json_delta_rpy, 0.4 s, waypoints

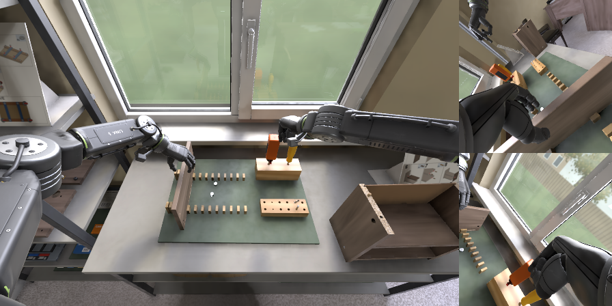R 593 -166 1054, 19 7 -98, 92 34 20, 0, tips 18 37 68, 15 40 105, 5 37 62, -9 34 56, -19 32 50. L 585 174 914, 0 1 -100, 1 100 1, 40, tips 13 -13 105, 18 -65 105, 3 -66 105, -10 -66 102, -23 -68 92. Base. Head 0 46. Camera 135 0 1472, 69 0 -72, 0 -100 0

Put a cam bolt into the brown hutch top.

{"right": {"position": {"x": 0.1, "y": -0.1, "z": -0.1}, "thumb": {"thumb_x": 0.4, "thumb_y": 0.0, "thumb_z": 0.4}, "index": {"index_x": -0.5, "index_y": 0.2, "index_z": 0.2}, "middle": {"middle_x": 0.0, "middle_y": 0.0, "middle_z": -0.1}, "ring": {"ring_x": 0.0, "ring_y": 0.0, "ring_z": -0.1}, "little": {"little_x": 0.2, "little_y": -0.1, "little_z": 0.4}}, "left": {"position": {"x": 0.4, "y": -0.5, "z": -59.9}, "rotation": {"roll": 0.1, "pitch": -0.1, "yaw": 0.1}, "thumb": {"thumb_x": 0.1, "thumb_y": 0.6, "thumb_z": 0.0}, "index": {"index_x": 0.0, "index_y": 0.8, "index_z": 0.0}, "middle": {"middle_x": 0.0, "middle_y": -0.6, "middle_z": 0.0}, "ring": {"ring_x": 0.0, "ring_y": 0.7, "ring_z": 0.0}, "little": {"little_x": 0.0, "little_y": 0.2, "little_z": 0.0}}, "base": {"forward": 0.1, "left": 0.1, "turn_left": 0.0}}
